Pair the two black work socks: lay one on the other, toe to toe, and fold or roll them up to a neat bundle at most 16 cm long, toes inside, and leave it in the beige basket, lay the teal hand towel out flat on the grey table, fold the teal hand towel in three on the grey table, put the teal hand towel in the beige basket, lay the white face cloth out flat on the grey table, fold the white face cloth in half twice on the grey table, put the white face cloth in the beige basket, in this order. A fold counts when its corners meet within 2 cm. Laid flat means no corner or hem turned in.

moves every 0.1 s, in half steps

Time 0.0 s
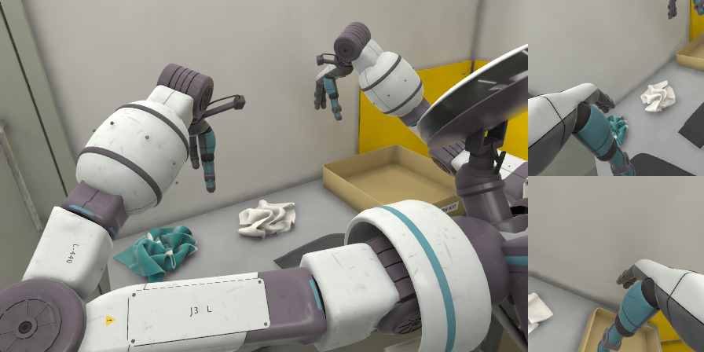C526 R547594558501600500472500596119t521487652i530630654m506630655e632621511 L459597454500600500528500404119t521514652i530370654m506370654e426590332

hold
R500494500 L500496500
R501482498e503480499 L501484498e503480495
R501466498e500466496 L501466498e505458489
R502450496502500501500e495456493 L502450496502500501500e507438486
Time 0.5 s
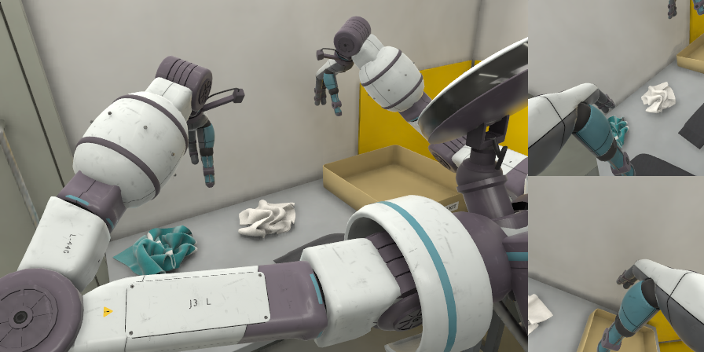C526 R547589558501600500472500596119t521487652i530630654m506630655e632617511 L459592454500600500528500404119t521514652i530370654m506370654e427585331

R502444496e489454490 L501444498e511426483
R500446500e491454491 L500448500e510430485
R499454502e493458492 L499456502e508438488
R499460502e493462492 L499458502e507444490
R500458500e493460492 L500458500e507444490
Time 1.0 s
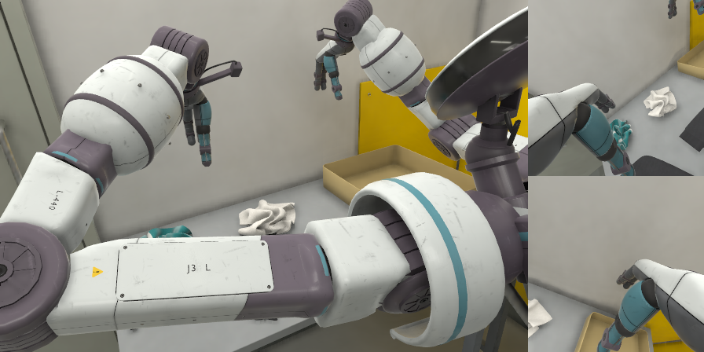C526 R547577558500600501472500596119t521487652i530630654m506630655e630606508 L459579454500600500528500404119t521514652i530370654m506370654e429568328

R500458500e495460493 L501456498e506444492
R500456500e493460492 L501456498e506444492
R500456500e493460492 L500456500e506444492
R499458502e493460492 L499458502e506442492
R499464502e495464491 L499460502e506442492
